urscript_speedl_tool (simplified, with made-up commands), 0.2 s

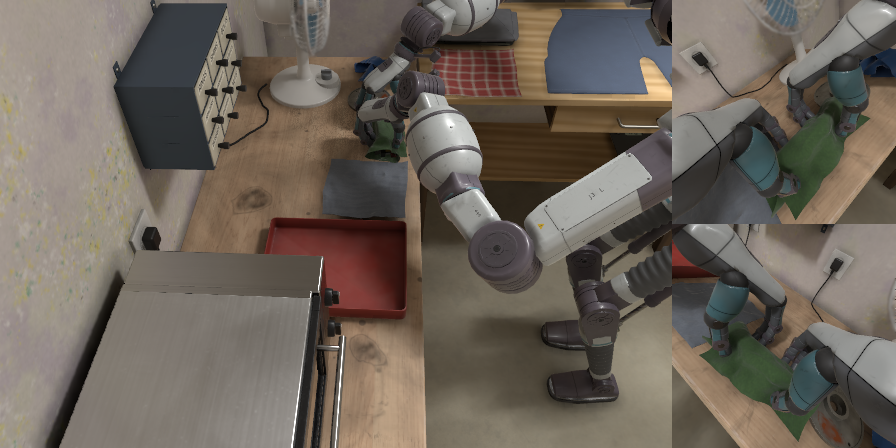R 85 1012 1315, 3 99 -15, -97 -1 -26, 49, tips 23 26 153, 30 99 155, 5 92 155. L 72 1008 1217, 6 99 14, 91 1 -41, 45, tips 23 -14 153, 30 -82 154, 6 -76 156. Base. Camera 1855, -3 74 67, 100 4 0

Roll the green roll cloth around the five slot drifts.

right: speedl(in_tool([0.000, -0.002, -0.007, 0.00, 0.00, 0.00]), a=5)
right: rq_move(183)
right: set_thumb([0.000, 0.000, 0.000])
right: set_index([0.000, 0.000, 0.000])
right: set_middle([0.000, 0.000, 0.000])
left: speedl(in_tool([0.001, 0.000, -0.003, 0.00, 0.00, 0.00]), a=5)
left: rq_move(195)
left: set_thumb([0.000, -0.016, 0.001])
left: set_index([0.000, 0.015, -0.001])
left: set_middle([0.002, 0.018, 0.000])
set_base([0.000, 0.000, 0.00])
